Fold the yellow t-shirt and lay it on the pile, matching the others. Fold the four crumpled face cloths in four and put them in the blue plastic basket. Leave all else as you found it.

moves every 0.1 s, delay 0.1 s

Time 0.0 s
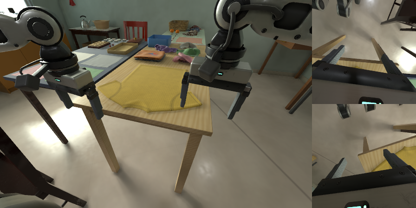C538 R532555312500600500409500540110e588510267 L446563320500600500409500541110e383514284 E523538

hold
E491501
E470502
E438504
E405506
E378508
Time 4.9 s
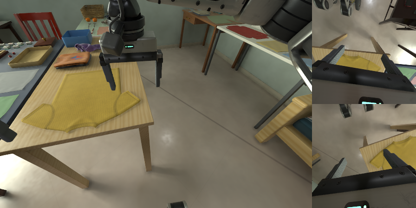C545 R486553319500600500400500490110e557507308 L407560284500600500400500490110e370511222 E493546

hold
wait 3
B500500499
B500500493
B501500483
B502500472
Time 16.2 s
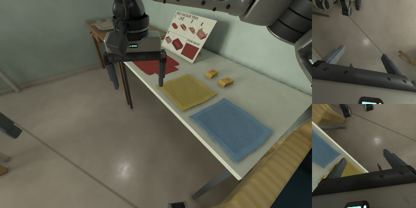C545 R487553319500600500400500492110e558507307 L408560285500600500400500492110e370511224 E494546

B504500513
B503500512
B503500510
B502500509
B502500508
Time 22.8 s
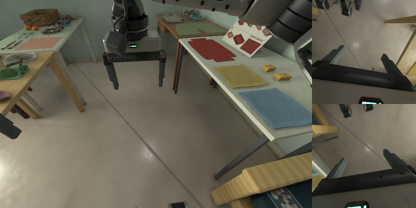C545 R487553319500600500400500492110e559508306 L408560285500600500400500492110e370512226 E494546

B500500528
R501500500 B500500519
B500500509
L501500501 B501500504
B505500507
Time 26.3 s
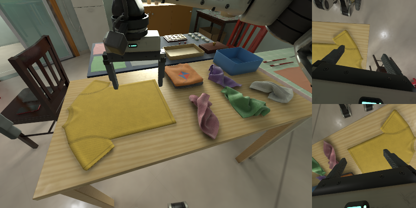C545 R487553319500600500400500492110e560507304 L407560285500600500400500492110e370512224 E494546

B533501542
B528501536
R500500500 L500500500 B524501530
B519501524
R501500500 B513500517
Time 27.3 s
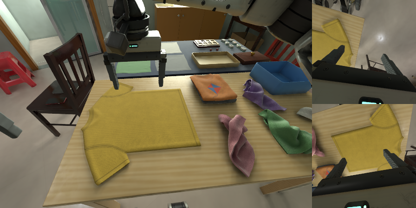C545 R487553319500600500400500492110e558508307 L408560285500600500400500492110e370511224 E494546

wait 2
L500501500
L500503499500498499500
L501507497500496498500
L502510497499495497500e497513498
L504513497499495497500e497514498
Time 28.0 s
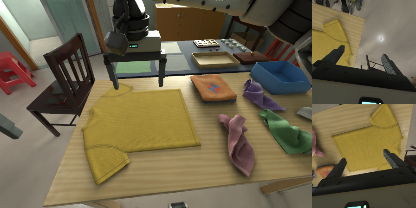C545 R487553319500600500400500492110e558508307 L408562284501600500401501489110e369515223 E494546

L507516496499494496500e497520499
L511519496498494495500e497526504
L515520498498494495500e497529508
Re500501500 L520521499498495495500e498531511
L524520499498497495500e500531515
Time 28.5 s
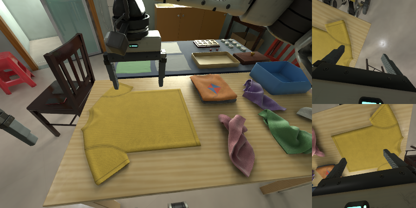C545 R487553319500600500400500492110e558508307 L413571283509600498403509478110e368526225 E494546

L529518501498499496500e502531522
L532517501498500497500e504528526
L534515502499502498500e506524529
L534512501500503500500e508520532
L533509501500504501500e509516534
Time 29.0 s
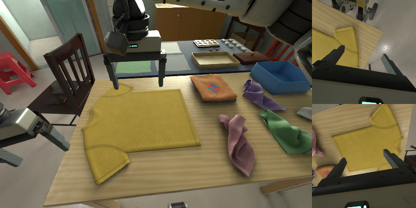C545 R487553319500600500400500492110e558508307 L428581283516599494404514476110e369542237 E494546

L531507500501505503500e510508536
L528506499501505504500e511504535
L524505498502505504500e513501532
L520504498502506505500e512498530
L516503498503505505500e511496526
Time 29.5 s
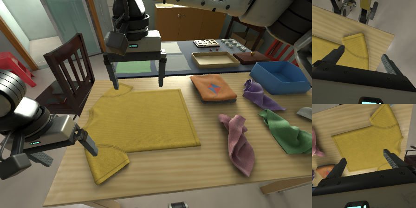C545 R487553319500600500400500492110e558508307 L444585283510599495402509485110e376547256 E494546

L512502498503504505500e509496521
L508501498502503504500e509494517
L505500499502502503500e505495511
L503501500501502502500e503496507
Le502499503
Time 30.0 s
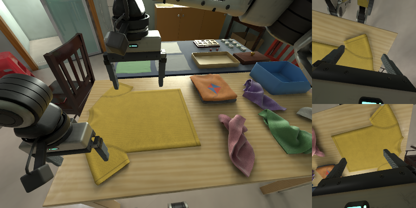C545 R487553319500600500400500492110e558508307 L450585282501600500400501492110e381544266 E494546

L501500500
hold
hold
R509506498501500500495 L500502500500500500496
R519513496501500500487 L500505500500500500490
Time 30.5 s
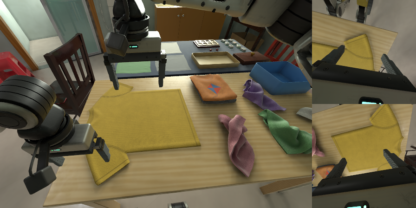C545 R487553319500600500400500492110e558508307 L451586281500600500400500493110e382544268 E494546

R526518495501500500500 L501508500
R530521494502501500490 L501510500500500500492
R534525493503501500500 L502512499
R537528493503500500490 L502513499500500500490
R538531493503500500500 L502514500
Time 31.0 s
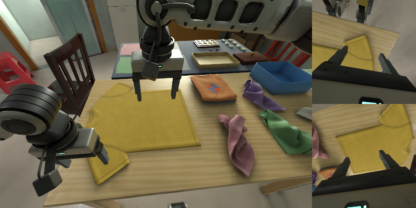C545 R502564316500600504400500492087e573513306 L451591281500600500400500493092e382547267 E494546

R539532492503500500489 L502515499500500500490
R538533492503500500500e537515484 L502515499
R536533492503500500491e535514482 L502516499500500500490
R532533493503500500500e531515482 L502516500
R528532493502500500493 L502516500500500500491
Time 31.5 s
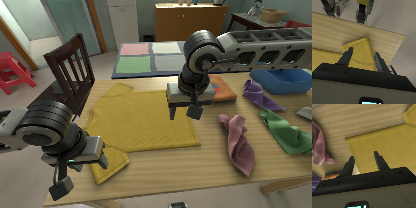C545 R522581312499600510400500492057e594522298 L452598281500600500400500493062e382551266 E494546

R522531494502501500500 L502515500
R517529496502501500494 L502515499500500500492
R512529497502500500500 L502514499
R508529497502500500495 L501513499500500500494
R506529497502500500500 L501511500
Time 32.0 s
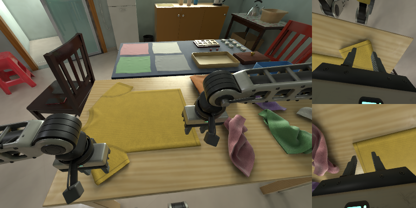C545 R533598309499599514400500493044e604530291 L454607281500600500400500493045e383555265 E494546

R505528498502500500497 L501510500500500500497
R504523499 L501508500
R503517499501500500500 L501505500
R501509499
L500501499
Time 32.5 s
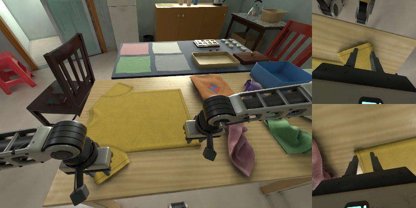C545 R536611308499599517400500493036e605537289 L454612281500600500400500493036e384557264 E494546

hold
L500500500
hold
R500502501 L500502500
R500504501499500500500 L500505500
R501507500497500500500 L500507500
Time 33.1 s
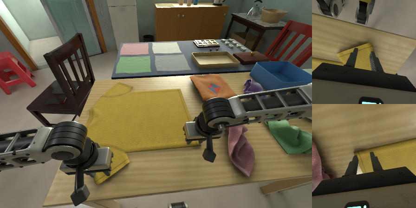C545 R536612308499599517400500493036e605537289 L454612281500600500400500493036e384557264 E494546

R500508499497500500500 L500508500
R500509500497500500500 L500509500
R500509500497500500500 L500509500
R500507500 L500507500
R500505500499500500500 L500505500
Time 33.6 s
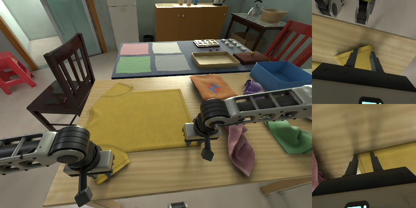C545 R536617308499599512400500493036e604539290 L454617281500600500400500493036e384559263 E494546

R500504500499500500500 L500505500
hold
hold
hold
R499503500499500500492 L500504500500500500492
R498502500499500500490 L500503500500500500490
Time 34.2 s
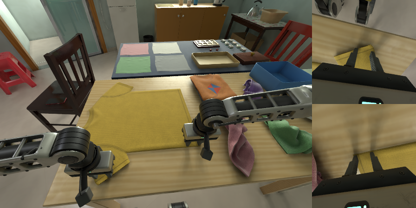C545 R536617308499599511400500493036e604539290 L454617281500600500400500493036e384559263 E494546

R498502500500500500494 L499502500500500500493
R498502499500500500490 L499502500500500501490
R498502499
R497502499500500500494 L499502500499499500494
R497502499
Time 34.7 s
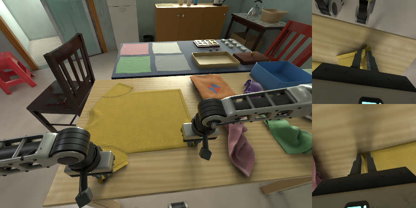C545 R535617308500599510400500493016e603539291 L454617281500600501400500493016e384559263 E494546

R497502499500500500495 L499502500500500500495
R497502500500500501495 L499502500500500501495
R496502500e496498503
hold
hold
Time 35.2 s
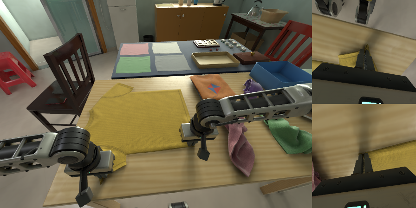C545 R533617308499599511400500493005e601539292 L454617281500600500400500493004e384559263 E494546

hold
R499497500498500500500 L499493501
R499493500497500500500 L499484502499500500500
R500491502497500499500 L499479504
R500491503497500499500 L499480506e499488507
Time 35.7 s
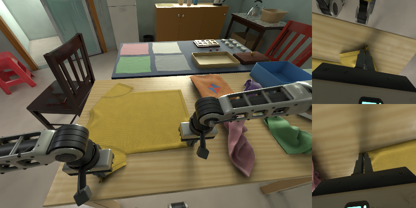C545 R533616307499600508400500492004e601538293 L454614281500600500400500493004e384558264 E494546

R499491504496500500500 L499481508
R499492504496500500500 L499482510499500500500
R500493505497500500500 L499483513
R500493507497500499500 L499484515
R500493508497500499500 L498485516499500500500
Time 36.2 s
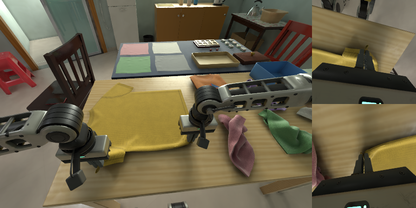C545 R533611309500600502400500492004e600536293 L454603286500600499400500493004e384553267 E494546

R499494508497500500500 L498485518
R499494508496500500500 L498487520
R499495508496500499500 L498488521
R499496509497500499500 L498489522499500500500
R499496510497500500500 L498490524
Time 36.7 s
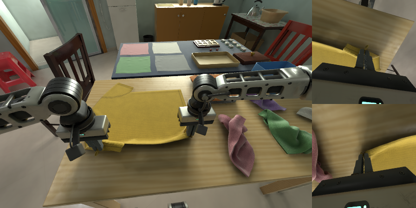C545 R532608314501600495400500492004e598534295 L453596296500600498400500493004e386549271 E494546

R499496511497500500500 L497492525
R498497511497500500500 L497494525
R498497510496500500500 L497495526500500500500
R499498511496500500500 L497496526
R499499511497500499500 L497498526499500500500
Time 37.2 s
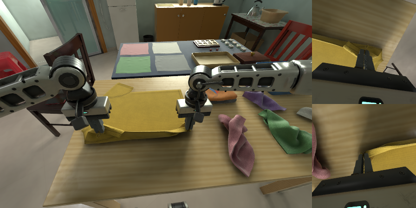C545 R532606320501599489400500493004e595534297 L452591310500600496400500493004e389547276 E494546

R498500511497500499500 L497500527
R499501511497500500500 L497502527
R499501511497500500500 L497503526
R499501511497500500500 L497504525500500500500
R498502511497500499500 L497506525e511498510
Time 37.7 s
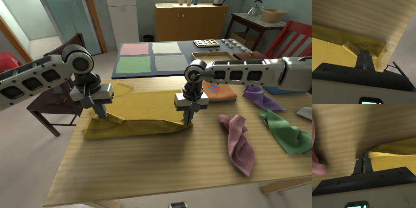C545 R531605326501598482400500493004e591534300 L450591324500600495400500493004e395546282 E494546

R499503510497500499500 L498508525500500500500e511497510
R499504509497500500500 L498509524500500500500
R499504509497500500500 L498510522
R499504509496500499500 L498511521500500500500
R499505509496500499500 L498513519
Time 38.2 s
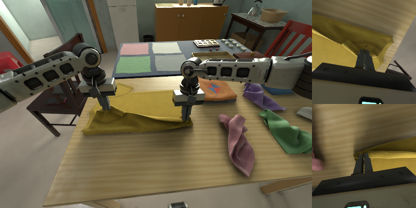C545 R530607331502597476400500492004e586536303 L449596337500600494400500493004e401546287 E494546

R499506507497500500500 L498513516499500500500
R500504504 L499508510
hold
hold
hold
